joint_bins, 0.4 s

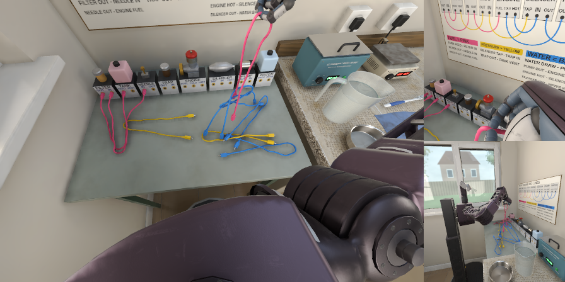R joints 125 83 -88 119 -72 68 -122, 411 -226 371, 3 61 -79, 100 -6 0, 0, tips 14 29 91, 16 41 91, 6 38 53, -8 36 47, -19 35 43. Torso joints 639. Base. Head -19 62. Camera 111 -24 521, 44 -15 -88, -33 -94 0

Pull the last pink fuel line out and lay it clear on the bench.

128 128 128 128 128 128 128 0 128 128 128 128 128 128 128 128 128 128 128 128 128 128 128 128 128 128 128 128 128
